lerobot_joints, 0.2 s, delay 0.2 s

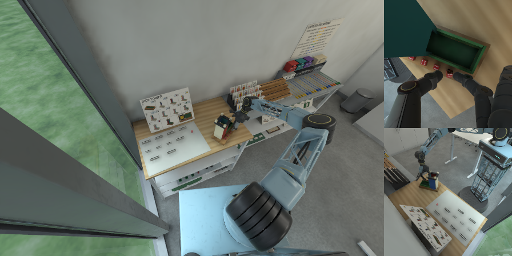R joints 58 92 64 79 109 -62 -141, 751 -233 74, -4 24 -97, 90 -42 -14, 23, tips 0 -24 176, 30 123 159, 0 22 178, -30 125 157. Torso joints 754. Camera 14 196 1078, 60 -6 -80, -10 -100 0
{"j1.pos": 58.0, "j2.pos": 91.6, "j3.pos": 63.9, "j4.pos": 78.8, "j5.pos": 109.5, "j6.pos": -62.3, "j7.pos": -140.9, "grip.pos": 15, "thumb_x.pos": 0.0, "thumb_y.pos": -24.4, "thumb_z.pos": 176.0, "index_x.pos": 30.3, "index_y.pos": 122.8, "index_z.pos": 158.7, "middle_x.pos": 0.0, "middle_y.pos": 22.2, "middle_z.pos": 177.9, "ring_x.pos": -30.3, "ring_y.pos": 124.5, "ring_z.pos": 156.7, "t1.pos": 754.5}

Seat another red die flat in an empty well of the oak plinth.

{"j1.pos": 57.7, "j2.pos": 92.3, "j3.pos": 63.5, "j4.pos": 78.1, "j5.pos": 109.1, "j6.pos": -61.8, "j7.pos": -141.1, "grip.pos": 15, "thumb_x.pos": 0.0, "thumb_y.pos": -24.3, "thumb_z.pos": 176.1, "index_x.pos": 30.3, "index_y.pos": 125.2, "index_z.pos": 157.2, "middle_x.pos": 0.0, "middle_y.pos": 21.8, "middle_z.pos": 178.0, "ring_x.pos": -30.3, "ring_y.pos": 124.3, "ring_z.pos": 157.0, "t1.pos": 754.5}
